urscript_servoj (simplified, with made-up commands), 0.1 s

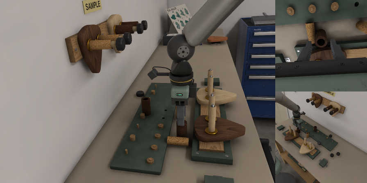R joints -15 24 1 111 0 45 16, 491 126 86, 0 0 -100, 0 -100 0, 46. Torso joints 533. Base. Camera 430 763 482, 27 -87 -42, -96 -26 -9
servoj([-0.2589, 0.4118, 0.0135, 1.9431, -0.0019, 0.7868, 0.2717])
rq_move(148)
set_torso([0.533])
set_base([0.000, 0.000, 0.0000])

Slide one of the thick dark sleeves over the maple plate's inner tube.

servoj([-0.2598, 0.4428, 0.0135, 1.9543, -0.0026, 0.7430, 0.2731])
